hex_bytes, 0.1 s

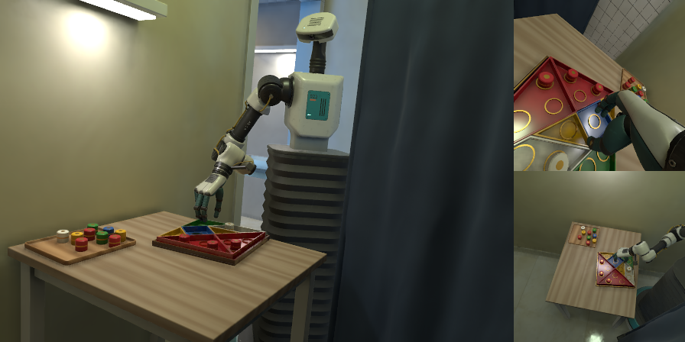R -126 329 1221, 0 100 1, -57 1 -82, 47, tips 15 16 125, 24 77 126, 6 77 125, -10 41 63, -22 39 57. Base. Camera 1206, 1 14 99, 100 -9 0

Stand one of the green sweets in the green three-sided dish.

79D91B7FD7F78038398598008008008008008008008008008007FF80D800800800800800800
